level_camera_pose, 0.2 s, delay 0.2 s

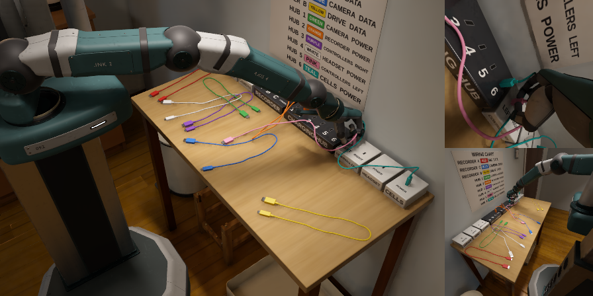R 331 851 911, 29 91 -31, 78 -3 62, 2, tips 15 35 106, 19 59 108, 6 45 62. Base. Camera 897, -3 68 73, 100 5 0
R583713478529591469578497562002t500500500i500500500m500500500 B500500500

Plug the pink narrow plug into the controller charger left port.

R583713478528591468578498562000t504517491i503483490m500499501
